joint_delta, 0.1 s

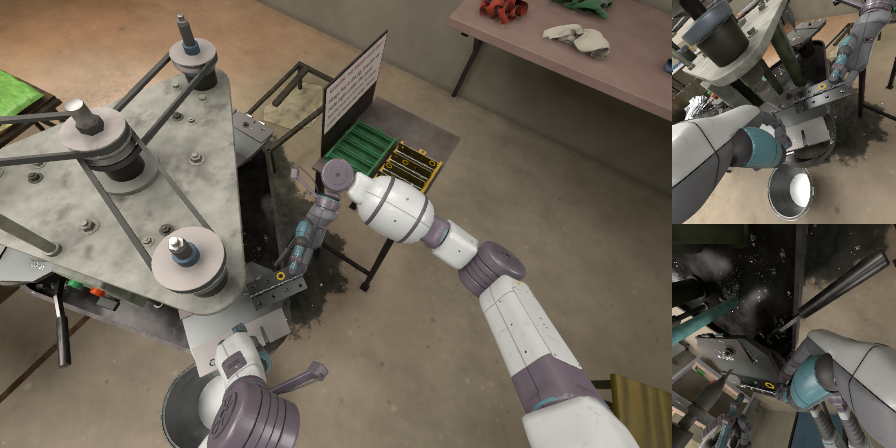R joints 65 55 -15 87 118 -100 94, 684 -348 755, -22 97 11, 3 12 -99, 0, tips 22 49 153, 29 67 154, 6 67 154. L joints 106 17 -67 120 47 -106 68, 621 -133 781, -12 4 -99, -95 28 13, 0, tips 45 -96 117, 40 -136 149, 7 -50 80. Torso joints 209. Base. Camera 512 -158 1461, 18 -44 -88, -85 -52 8

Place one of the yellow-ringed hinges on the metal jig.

R501497499497502500500500t502517493i500487495m500497499 Lt500501500m500500500 B500500500
